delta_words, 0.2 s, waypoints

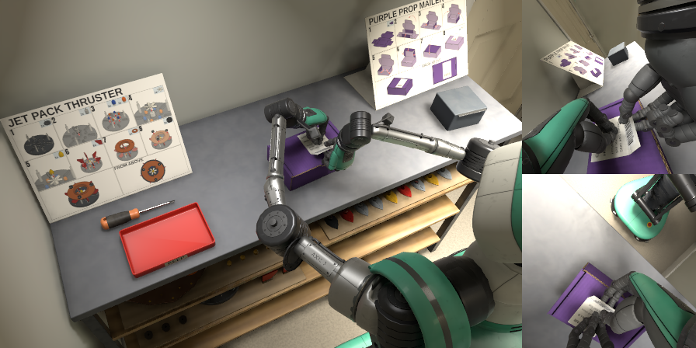R 202 942 821, -41 53 74, 26 85 -47, 9, tips 15 33 124, 24 59 125, 6 57 125, -10 43 57, -22 41 51. L 175 954 864, 16 99 2, -74 13 -66, 0, tips 14 -43 123, 23 -47 125, 5 -49 124, -10 -43 56, -22 -42 51. Base. Camera 1035, 1 79 61, 100 -1 0

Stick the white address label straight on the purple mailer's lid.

R right 5 up 3 near 8 tipaway 0 open 7t500499500i499503500m500510500r500498508l501498507 L left 1 down 4 tipaway 0t502489496i500503499m500504499r500501501l501500501 B500500500
